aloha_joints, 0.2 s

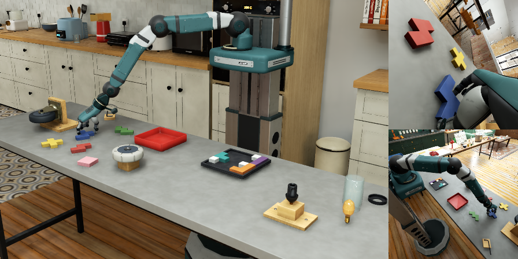R joints 43 84 63 -7 -26, 562 -475 867, -11 -26 -96, 92 -38 0, 35, tips 14 12 124, 15 81 125, 6 44 65. Torso joints 864. Base. Camera 1722 1195 1561, -71 -62 -33, -66 76 -1
[0.756, 1.464, 1.092, -0.116, -0.459, 0.37, 0.014, 0.012, 0.124, 0.015, 0.081, 0.125, 0.006, 0.044, 0.065, 0.864, 0.000, 0.000, 0.000]

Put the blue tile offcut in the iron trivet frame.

[0.764, 1.472, 1.058, -0.052, -0.256, 0.22, 0.016, 0.021, 0.123, 0.016, 0.070, 0.124, 0.006, 0.045, 0.063, 0.864, 0.000, 0.000, -0.001]
